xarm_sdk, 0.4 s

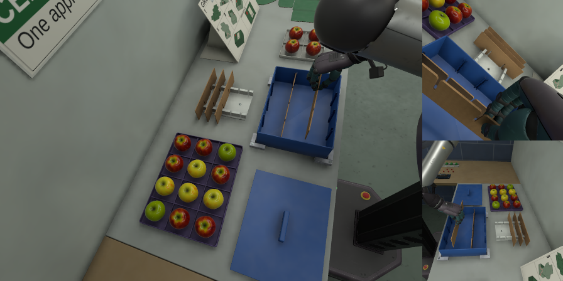R 365 -210 154, 5 -3 -100, 99 10 4, 0, tips 16 39 124, 22 54 125, 4 53 125, -13 51 121, -27 50 109. Base. Camera 451 376 770, 27 -42 -87, -94 -33 -13
arm.set_servo_cartesian([365.1, -210.5, 153.9, 177.6, 2.1, 95.7])
arm.set_gripper_position(0)
arm.move_thumb(15.8, 39.2, 124.5)
arm.move_index(21.5, 54.2, 125.3)
arm.move_middle(4.2, 52.8, 124.7)
arm.move_ring(-12.6, 51.4, 121.2)
arm.move_little(-27.4, 50.1, 109.3)
base.move(0.0, 0.0, 0.0)

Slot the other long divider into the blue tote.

arm.set_servo_cartesian([363.9, -209.4, 144.2, 176.9, -0.3, 96.7])
arm.move_thumb(16.4, 46.1, 122.5)
arm.move_index(20.9, 51.0, 123.9)
arm.move_middle(4.3, 50.7, 123.8)
arm.move_ring(-12.6, 50.8, 121.2)
arm.move_little(-27.2, 50.1, 109.0)
